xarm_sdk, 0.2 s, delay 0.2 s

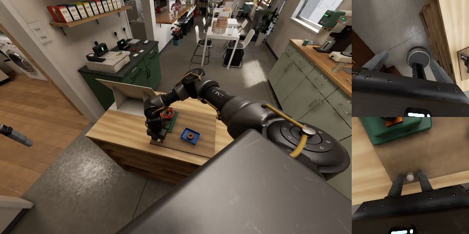R 494 -169 26, 0 0 -100, -78 -62 0, 40. L 549 315 360, 0 0 -100, 0 -100 0, 110. Head -35 49. Camera 114 -44 712, 54 -37 -76, -57 -82 0
right.set_servo_cartesian([493.8, -169.1, 26.0, -179.9, -0.1, -51.5])
right.set_gripper_position(307)
left.set_servo_cartesian([548.5, 315.3, 360.3, 180.0, 0.0, 0.0])
left.set_gripper_position(850)
head.move(-34.5, 49.5)

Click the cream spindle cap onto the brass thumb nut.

right.set_servo_cartesian([493.4, -168.7, 25.9, -179.9, -0.1, -51.5])
right.set_gripper_position(0)
left.set_servo_cartesian([548.7, 315.3, 360.2, 180.0, 0.0, 0.0])
